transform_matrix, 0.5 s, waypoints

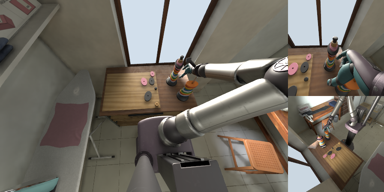R 496 -190 1126, 21 36 -91, 86 -51 0, 53, tips 15 0 125, 15 94 125, 7 43 74, -10 42 65, -22 39 59. Base. Camera 5 148 1713, 46 -3 -89, -7 -100 0
matrix: 0.463 0.862 0.207 0.496 0.783 -0.507 0.360 -0.190 0.416 -0.005 -0.910 1.126; gripper: 0.053; thumb: 0.015 0.000 0.125; index: 0.015 0.094 0.125; middle: 0.007 0.043 0.074; ring: -0.010 0.042 0.065; little: -0.022 0.039 0.059
base: 0.000 0.000 0.000

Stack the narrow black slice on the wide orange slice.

matrix: 0.795 0.482 0.368 0.589 0.437 -0.876 0.204 -0.055 0.421 -0.001 -0.907 0.996; gripper: 0.054; thumb: 0.016 0.000 0.125; ring: -0.010 0.041 0.065; little: -0.021 0.039 0.059
